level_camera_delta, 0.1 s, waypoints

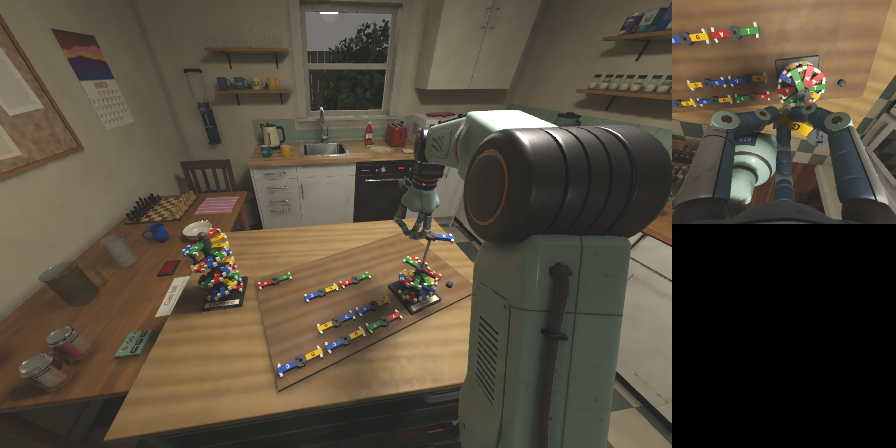R 225 393 527, 0 100 0, 98 0 -18, 14, tips 0 -15 144, 12 7 144, -13 7 144. Base. Head -25 35. Camera 1573, 0 57 82, 100 0 0

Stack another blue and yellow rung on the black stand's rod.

R500528501500501500486t500516491i475487483m525488482 B500500500 E501500
